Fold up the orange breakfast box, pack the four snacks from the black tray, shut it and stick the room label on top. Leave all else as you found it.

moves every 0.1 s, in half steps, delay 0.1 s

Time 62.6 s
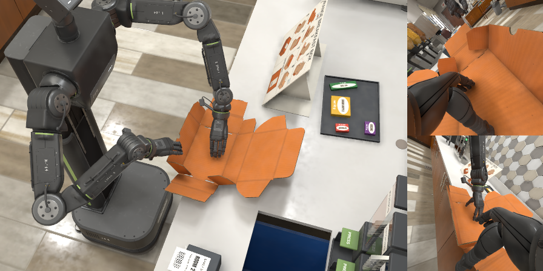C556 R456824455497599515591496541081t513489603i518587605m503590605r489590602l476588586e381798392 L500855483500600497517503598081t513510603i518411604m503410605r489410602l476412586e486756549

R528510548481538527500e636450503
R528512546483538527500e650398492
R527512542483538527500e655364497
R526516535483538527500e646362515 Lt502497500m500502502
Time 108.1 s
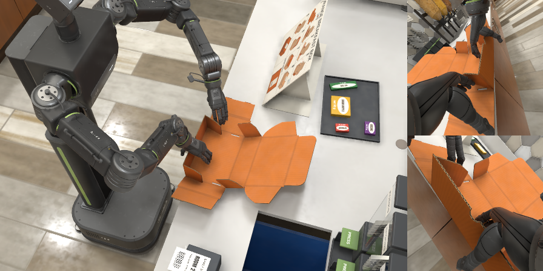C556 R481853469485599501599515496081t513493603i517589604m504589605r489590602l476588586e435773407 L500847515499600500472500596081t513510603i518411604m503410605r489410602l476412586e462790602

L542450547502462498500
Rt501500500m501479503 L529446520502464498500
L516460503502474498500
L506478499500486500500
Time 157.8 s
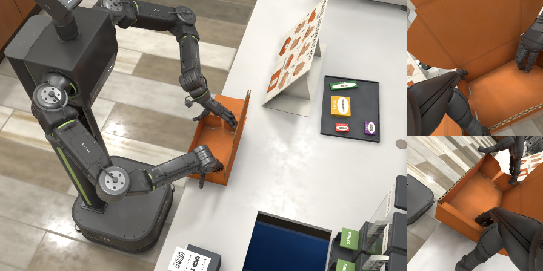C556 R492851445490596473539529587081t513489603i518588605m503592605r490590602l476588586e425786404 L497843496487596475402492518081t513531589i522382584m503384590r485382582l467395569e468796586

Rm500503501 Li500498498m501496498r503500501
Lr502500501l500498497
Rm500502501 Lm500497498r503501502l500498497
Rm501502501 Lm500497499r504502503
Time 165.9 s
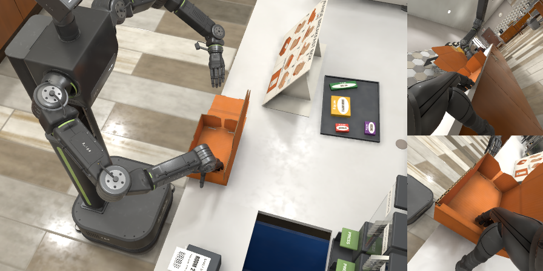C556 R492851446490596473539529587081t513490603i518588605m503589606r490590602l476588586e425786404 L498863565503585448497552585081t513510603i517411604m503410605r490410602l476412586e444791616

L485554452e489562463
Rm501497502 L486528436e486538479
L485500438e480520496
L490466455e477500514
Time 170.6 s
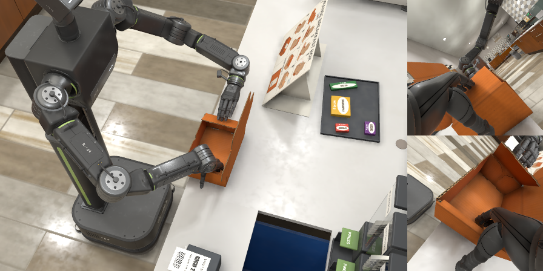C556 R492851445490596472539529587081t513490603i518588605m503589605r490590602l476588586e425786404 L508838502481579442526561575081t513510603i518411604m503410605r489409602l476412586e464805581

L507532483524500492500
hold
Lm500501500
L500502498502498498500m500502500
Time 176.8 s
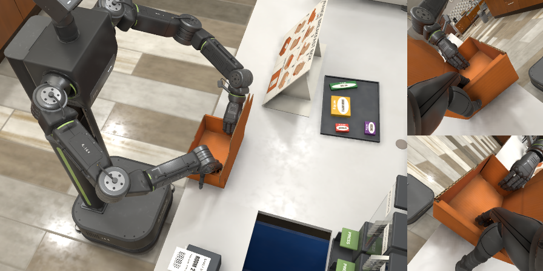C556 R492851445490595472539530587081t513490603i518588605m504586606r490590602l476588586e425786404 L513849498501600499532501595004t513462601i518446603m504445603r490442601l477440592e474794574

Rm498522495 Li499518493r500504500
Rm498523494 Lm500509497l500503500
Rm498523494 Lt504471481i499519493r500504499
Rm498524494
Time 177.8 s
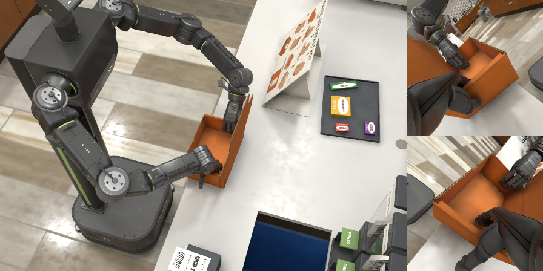C556 R492851444490595472539530587081t513490603i518588605m504587605r490590602l476588586e425786403 L513848498503600498532501595004t513463603i519447604m504446604r489445601l477445592e474794575

Rm497525492 L494504501489500470500t499493497i498503499m500502499r500501500l501500500
L494504501488500467500t500495498i499501499m500501499
Rm497525492 L493506503488500467500t500497499i500500501l499500500
L494508501488500467500t500498499i500499500m500499500l499500500
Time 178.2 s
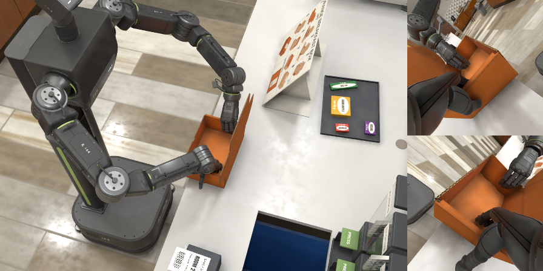C556 R491851444490595472539530587081t513490603i518588605m503590605r490590602l476588586e425786403 L513849498518598493532500595006t512465603i517446604m503446604r489446602l478445592e471795580

L493510503488500467500e479506537
L493512503488500467500t501498499i500499500e479506535
Rm498522493 L495512503488500465500t501497499i500501500m500499501
Rm498521493 L495512503489500470500r501500500
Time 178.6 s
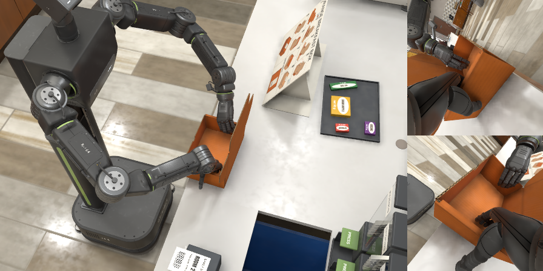C556 R491851444490595472539530587081t513490603i518588605m503590605r490590602l476588586e425786404 L512850498539591486532500595009t512466603i517445605m503445604r489446602l477445592e467796587

Rm498521494 Li500501500
L498506502496500489500t501498500
hold
Rm498520494 Li500499500r499500500
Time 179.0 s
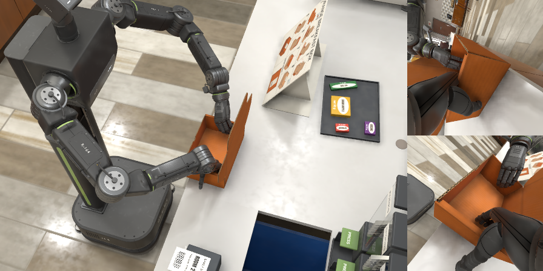C556 R491851444490595472539530587081t513490603i518588605m503590605r490590602l476588586e425786404 L512850498547587484532501595009t512467604i517446605m503444605r490445602l477445592e465797589

L502502500i501500500
Rm498520495
L502504500
Rm498519495 L502510500
L500516500i499500500
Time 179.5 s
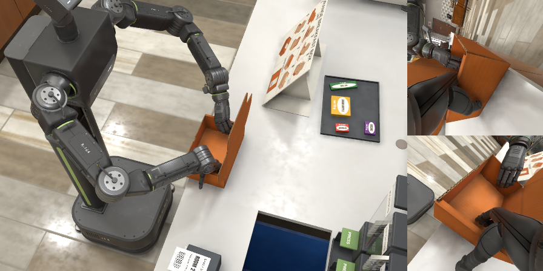C556 R491851444490595472539530587081t513490603i518588605m503590605r490590602l476588586e425786404 L512851498547587483532501595009t512467604i518445605m503444605r489445602l477445592e465798589

L500518500
L500520502
Rm499519495 L502520502
R502502500500500500500 L502502500500500500500
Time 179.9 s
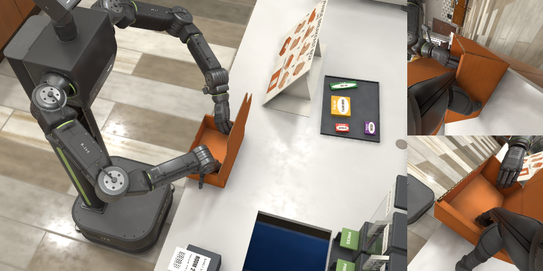C556 R491851445490595472539530587081t513490603i518588605m503590605r490590602l476588586e425786404 L512852498547587483532501595010t511467604i517445605m503444605r489445602l477445592e465798589

hold
hold
R500502502m500506498
Rm500501500
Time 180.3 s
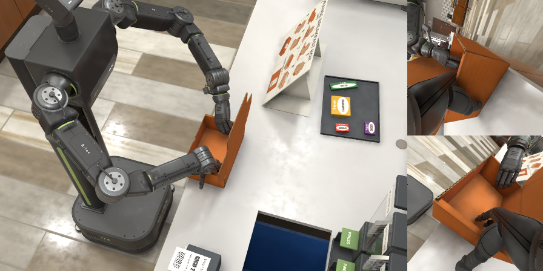C556 R492851445490596473539529587081t513489603i518588605m502606601r490590602l476588586e425786403 L512851498546587484532501595010t512467604i517445605m503444605r489445602l477445592e465798589

Rm501498501
R498508502495500503500m501495502 L502506502
R500518500493500507500m501492503 L501510504500502498500
R498524498492500509500m501489504 L501516504
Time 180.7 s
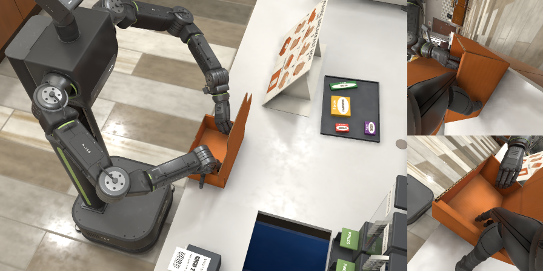C556 R492851445489595472539530587081t513489603i518588605m502605601r490590602l476588586e426786404 L512851498547587484532501595010t512467604i517445605m503444605r489445602l477445592e465798589

R499526496m502485504 L502520502
Rm502482505 L504522503
Rm502479506 L504524503
R498526491m502477506
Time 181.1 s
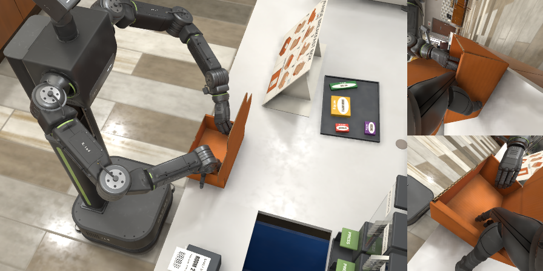C556 R492851445489596473539529587081t513489603i518588605m502603600r490590602l476588586e426786405 L512852498547587484532500595010t512467604i517445605m503444605r489445602l477445592e465798588

Rt499501500m502475506 L504524503
R498526489m502473507
R498528489t499502501m502470507 L504524503
Rt499503501m502468506
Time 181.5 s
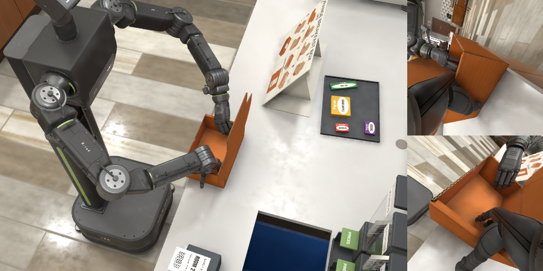C556 R493852446490596474539528588081t513488602i518588605m503601601r490590602l476588586e426786405 L512852498546587484532500595010t512467604i517445605m503444605r489445602l477445592e465798588

R496528487t499505502m502466506 L506526503
Rt500506502m501465505
Rt500506502m501470504
R500526492m500484502
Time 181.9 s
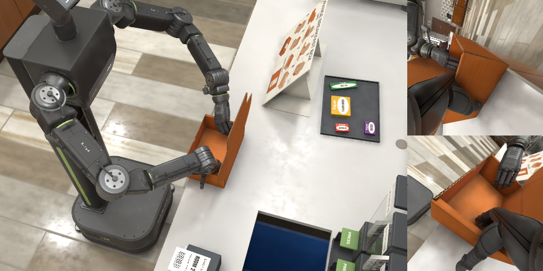C556 R492852444489596473539529587076t513491604i518590604m505569607r490590602l476588586e426786405 L512852498546588484532500595010t511467604i517445605m503444605r489445602l477445592e465798588

R501526494t500504501m499512500
Rm499522499
Rt500502500i500498501m499521498r500500501
Rt500501500m499519498 L506524503
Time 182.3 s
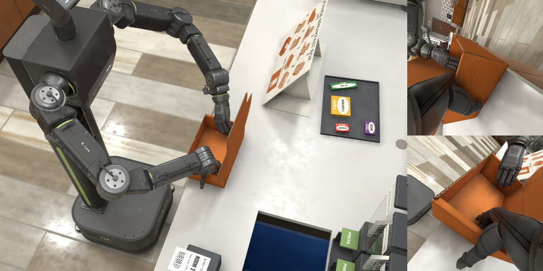C556 R492852444488595472539530587076t513495605i518591603m504575606r490591602l476588586e427786405 L512852498546588484532500595010t511468604i517445605m503444605r489445602l477445592e465798588

Rt500499499i500497501m499521497r499499501
Ri500496501m499522497
Rt499498499i500495502m499523497
Rt499498499i500494502m499523496
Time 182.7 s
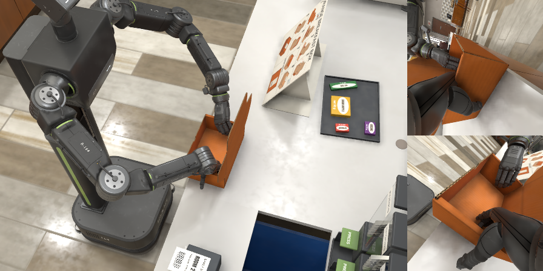C556 R492852444489596473539530587080t513494604i518592603m504580605r490591602l476588586e426786405 L512852498546588484532500595010t511468604i517445605m503444605r489445602l477445592e465798588

Rt500496500m499525496
Ri500493503m498527495r499498500
Ri500492503m498529494
Ri500491503m498530494
Rm498532493
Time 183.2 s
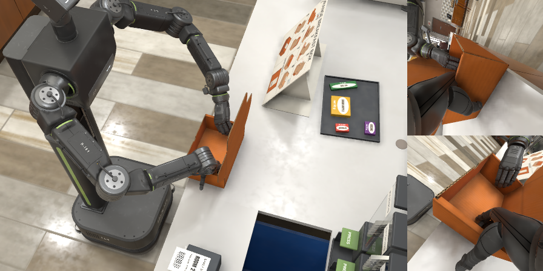C556 R492852444489595473539530587081t513489603i518591604m504581605r489589602l476588586e426786405 L512852498546588484532500595011t511468604i517445605m503444605r489445602l477445592e465798588

Rr501501500
Ri500492503m498533492
Rm498533491
Ri499491503m497534491
Rm497534490
Rm497535490
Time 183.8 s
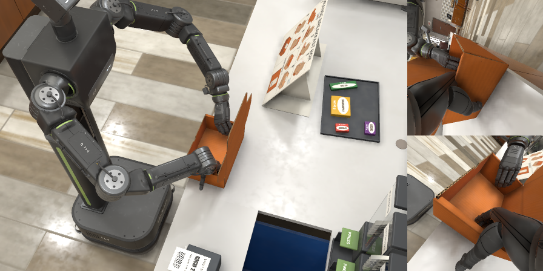C556 R492852444489595472539530587081t513490603i518588605m504582605r490590602l476588586e426786405 L512852498546588484532500595011t511468604i517445605m503444605r489445602l477445592e465798588

Ri500495502
Rt499500500m497535490
Ri500496501m497535489
Ri500498501
Ri500499500m497535488
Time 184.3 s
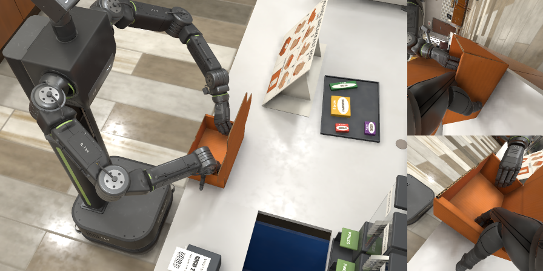C556 R492852444489595472539530587081t512490603i518585606m504583604r490590602l476588586e426786405 L512852498546588484532500595011t511468604i517445605m503444605r489445602l477445592e465798588

Ri500501500m497535488
Rt501500500
Ri499502499m498523492
Ri499502499m498520494
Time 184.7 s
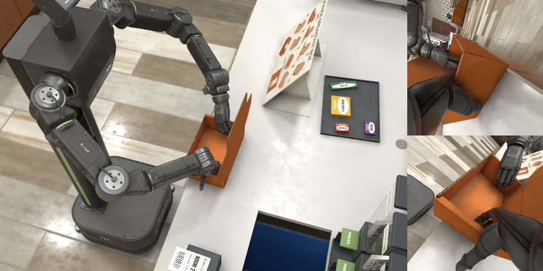C556 R492852443489596473539529587081t513490603i518586605m503596601r490590602l476588586e426786405 L512852498546588484532500595011t511468604i517445605m503444605r489445602l477445592e465798588

Ri499503499m498517496
Ri499503499m499515497
Ri499504499m499514498
Rm499512499
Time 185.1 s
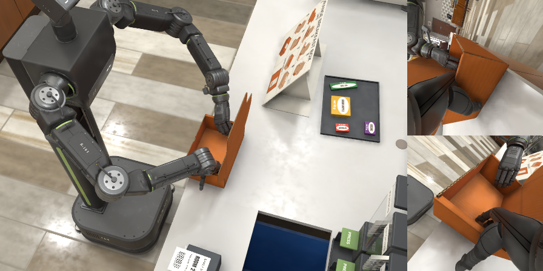C556 R492852444489596473539529587081t513490603i517589604m503595601r490590602l476588586e426786404 L512852498546588484532500595011t511468604i517445605m503444605r489445602l477445592e465798588

Ri501501500m499511500
Rm499510500
Rm499509501
Rm499509501
Rm499508501
Rm499508501
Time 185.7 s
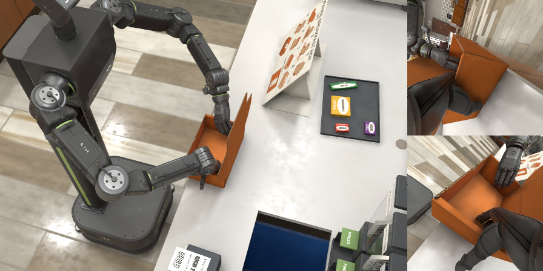C556 R492851444490596474539528588081t513490603i518590604m503593605r490590602l476588586e426786405 L512852498546588484532500595011t511468604i517445605m503444605r489445602l477445592e465798588

Rm499507501
hold
Rm499506500
R499532496m499506500
Rm499506501
Rm499505501
hold
Rm500504501
Rt500502500i500499500m500502501
R499520496t500509501i500494501m500493501r500494500l500496502 Lt502491497i500503499m500502500
R499502496i500489501m500486501r500488500l501491504 L505520505t503485494i500506498m500503499r500501500l500501500
R499474496t499508501i500492501m501485502r500489500 L505516505t503483493i500507498m500504499
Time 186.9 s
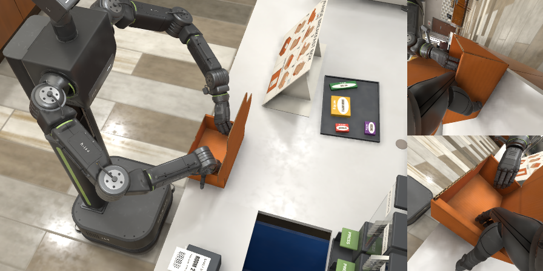C556 R492851445489596473539529587081t513495604i518585605m503592604r490586602l476585587e426786405 L512852498546588484532500595008t511467604i517447604m503445605r489445602l477445592e465798588

R497444495t499505500i500494500r500496500l500495503 L503512505r501502500
R490410500t500507500m500501500r500498500 L504508503
R477390502t500514500i500493500m500502499e492436466 L502504502l500501500
R460388495503506494500t500500501i500499500m500498499e469430447 Lr500502499
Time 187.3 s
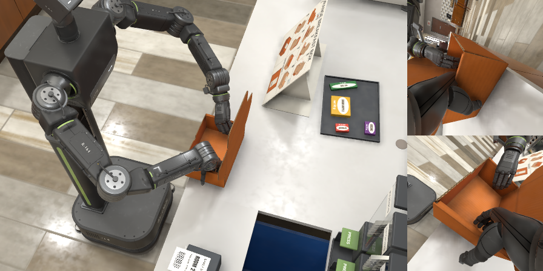C556 R491842444487594470538533586062t513504604i518577605m503580606r490578602l477578590e426780401 L512852498546587484532500595006t512465603i517447604m503446604r490446602l477446592e465798589

R444400483512512488500t500496500r500499500e436438431
R433422475520520479500e404470427 L500504500499500496500
R432444471527524477500e387490432 Lr500501500
R435460469528526473500
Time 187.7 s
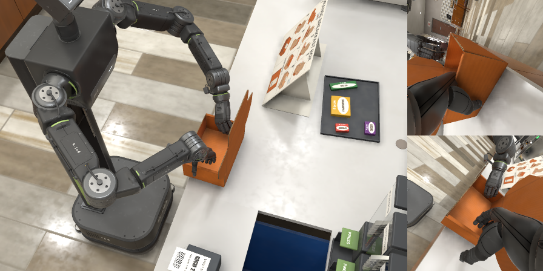C556 R483826442493597477547524585061t513503605i518576605m504577605r490577602l477578591e413773390 L513852499546587484533500595006t513465603i518447604m503446605r490446602l477447592e465798589

R437468468530526473500
R450476474523520478500
R468486486515512487500 Lr500502499
Lt501485494
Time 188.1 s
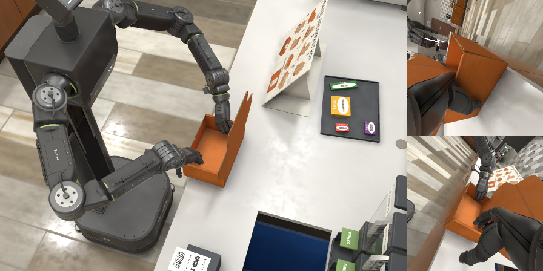C556 R474821437505599491560504580062t513502605i518576605m504577605r490577602l477578591e396772383 L512852498547587484533500595006t513465604i518447604m503446605r490446602l477447592e465798589

R496500499
Lr500501500l500501500
Lm500503499
hold
